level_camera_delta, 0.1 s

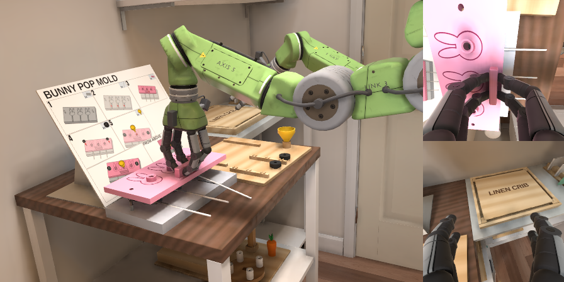R 111 273 1329, -52 67 53, 72 1 70, 126, tips 19 -74 147, 18 74 147, -18 74 147, -18 -73 147. L -78 313 835, -6 100 3, 83 7 -56, 7, tips 18 11 145, 18 -12 146, -18 -11 146, -18 11 146. Base. Camera 396, -2 30 95, 100 7 0

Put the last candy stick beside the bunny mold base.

R500500500500500500492t500511500i500492500m500492500r500507500 L499502499500500500493t500470482i500548458m500548458r500457472 B500500500
